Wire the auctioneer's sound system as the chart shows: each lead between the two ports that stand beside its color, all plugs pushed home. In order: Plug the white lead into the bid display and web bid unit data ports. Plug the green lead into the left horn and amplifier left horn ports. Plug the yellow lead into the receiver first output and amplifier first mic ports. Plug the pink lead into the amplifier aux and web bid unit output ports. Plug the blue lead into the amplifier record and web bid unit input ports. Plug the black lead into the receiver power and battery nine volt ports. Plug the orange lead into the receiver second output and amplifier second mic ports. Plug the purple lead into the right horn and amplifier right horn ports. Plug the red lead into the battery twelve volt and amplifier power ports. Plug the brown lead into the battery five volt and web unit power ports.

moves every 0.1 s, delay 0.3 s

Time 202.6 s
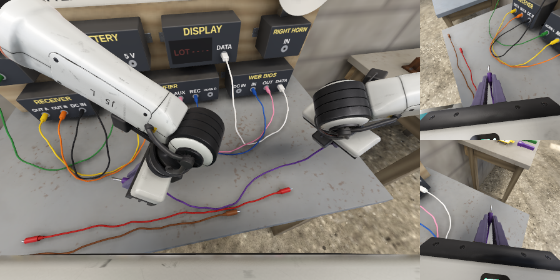C554 R585595321554576535555500416013e614512280 L455596291437576512519501598013e434506298 E500554

R492482522501482500500e514504485 L528486522500518500500e518482490
R492482522501482500500e513506486 L528490522501518500500
R491483522500482500500 L527496522501517500500
R491483522500483500500 L528502522500518500500
R491483521500483500500 L529508522500518499500
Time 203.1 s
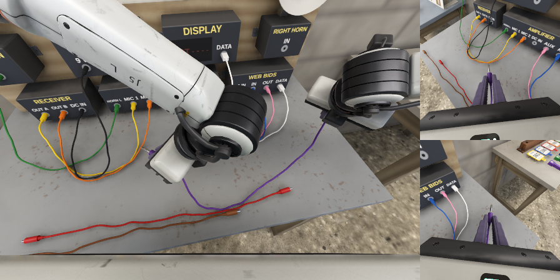C554 R580585334539576551580500440013e619510273 L470587304444577532551500586013e443498294 E500554

R491482521500482500500 L529511521500518499500
R491482521500482500500 L528511521500518500500
R491482521500482500500 L528511521500517500500e506513505
R491483520500482500500 L529512521500517499500
R491483520500483500500 L529512520500518499500
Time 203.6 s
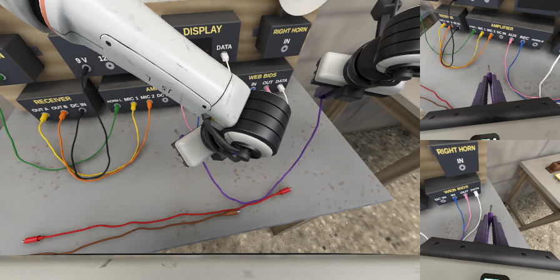C554 R575575346520577561595500470013e624511266 L486590316458577549577501564012e450500295 E500554

R491482520501483500500 L529511520501518499500
R491483520501483500500 L528511521501517499500
R492486519501485500500 L524510524500515500500
R493490518500487500500 L518509528500513500500
R494497516500492500500e494495507 L508508536500508499500
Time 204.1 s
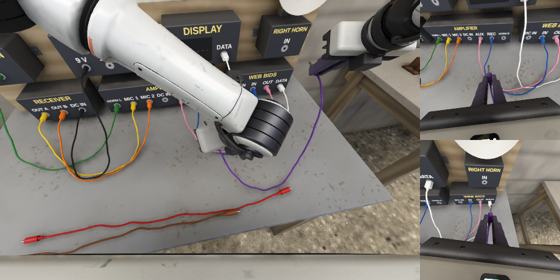C554 R570565357499577564600500503013e626511263 L502596328477577560593500536013e454505297 E500554

R495502515500496500500e493496509 L499508542500504499500
R497506515 L494507545
R497509515 L492506545
R497510516 L493507540
R497510518 L493509533
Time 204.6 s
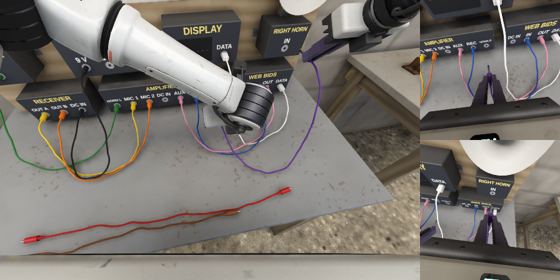C554 R566563367487577563598500520013e623510268 L507601350487577563598500520013e451512299 E500554

R497511519 L495510524
R496510518 L497510516
R498507513 L499508508
R499504507 L499504504
R499502503
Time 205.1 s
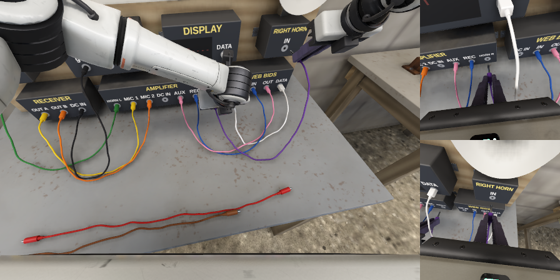C554 R564569376488577563598500519013e619511274 L504606365488577563598500520013e450517301 E500554

R500501502 L500501501
hold
hold
hold
R500500503 L499500503
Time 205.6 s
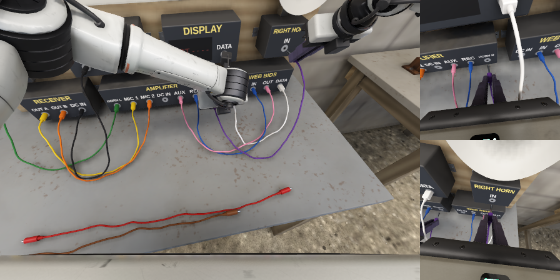C554 R564570380488577563598500519013e617512277 L503608367488577563598500520013e450520302 E500554

R500500506 L498500506
R499500508 L497500508
R499499509 L497500509
R498499509 L498500509
R498499508 L498500508
R499500507 L499500507
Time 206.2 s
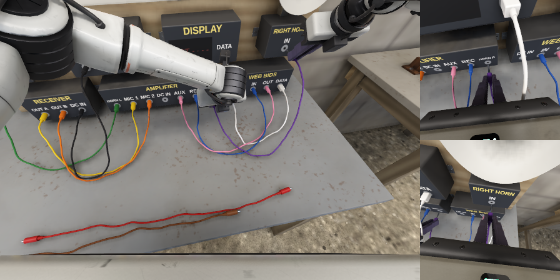C554 R563570382488577563598500519013e615512278 L502608370488577563598500520012e450520302 E500554

R499500506 L499499506
R500500504 L500500504
hold
hold
R500500504 L499500504
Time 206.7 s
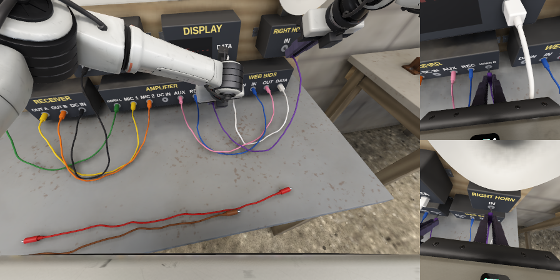C554 R563570386488577563598500520013e613512281 L502608374488577563598500520012e450522302 E500554

R499500508501500500500 L499500508501501500500
R498500511 L498500511
R498500514e492498506 L497500514
R498500515502500500500 L497500515502500501500
R497500518 L497501519
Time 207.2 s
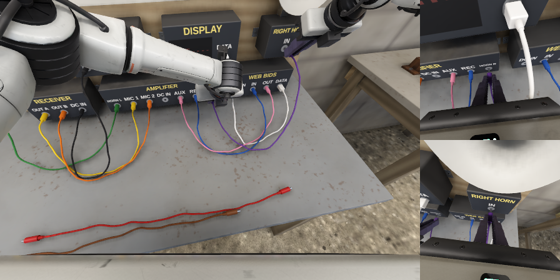C553 R562570388487577563598500520013e612513282 L501608376488577563598500519013e450523302 E500554

R497500518503501501500 L497500518
R497499516 L497501517
R498499516 L497501516
hold
R497500516
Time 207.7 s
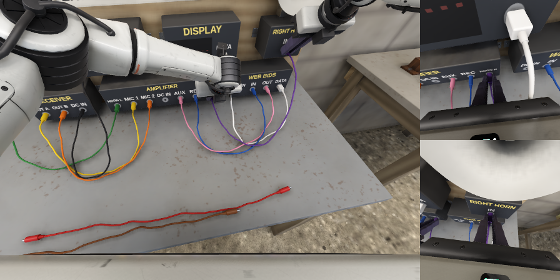C553 R561571393487577563598500520013e608513287 L500608381487577563598501520013e451525304 E500554

hold
R497499515 L497501514
R499499508503500500500 L499501508502501499500
R500499501502500500516 L500501501501501499516
R500499500501500500500 L500501500
hold
L500500500500500500500
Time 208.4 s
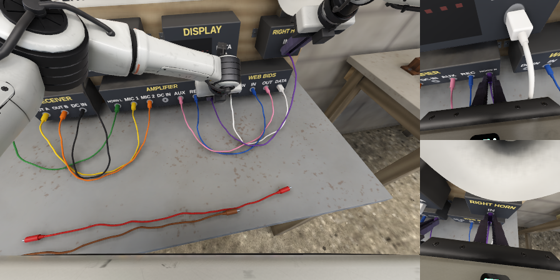C553 R561570392488577562598500520013e608513286 L500608380487577563598500520013e451525303 E500554

R500500499 L500499499
R501497495 L501496495
R502492491 L501492490
R503486483 L501485483
R505482476 L498481477
